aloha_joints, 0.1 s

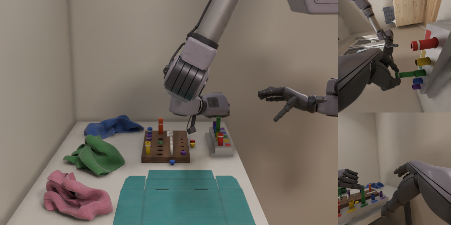R joints 16 -7 59 91 -66 -66, 489 61 132, -6 89 -44, 70 35 62, 96, tips 15 -12 123, 26 105 124, 5 106 125, -16 106 122, -40 102 103. L joints -18 27 100 107 -42 -153, 427 246 117, 89 -16 -44, 7 97 -21, 6, tips 15 -31 124, 21 -58 126, 5 -45 64, -12 -42 57, -28 -39 52. Torso joints 708. Base. Camera -1129 424 533, 97 0 -25, 0 -100 0
[-0.307, 0.474, 1.739, 1.868, -0.728, -2.665, 0.06, 0.015, -0.031, 0.124, 0.021, -0.058, 0.126, 0.005, -0.045, 0.064, -0.012, -0.042, 0.057, -0.028, -0.039, 0.052, 0.280, -0.115, 1.034, 1.596, -1.149, -1.155, 1.00, 0.015, -0.012, 0.123, 0.026, 0.105, 0.124, 0.005, 0.106, 0.125, -0.016, 0.106, 0.122, -0.040, 0.102, 0.103, 0.708, 0.000, 0.000, 0.000]

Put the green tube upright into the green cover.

[-0.299, 0.465, 1.715, 1.874, -0.738, -2.687, 0.00, 0.016, -0.037, 0.122, 0.021, -0.052, 0.124, 0.005, -0.045, 0.064, -0.011, -0.041, 0.058, -0.027, -0.038, 0.053, 0.280, -0.115, 1.034, 1.596, -1.149, -1.155, 1.00, 0.015, -0.012, 0.123, 0.026, 0.105, 0.124, 0.005, 0.106, 0.125, -0.016, 0.106, 0.122, -0.040, 0.102, 0.103, 0.708, 0.000, 0.000, 0.000]
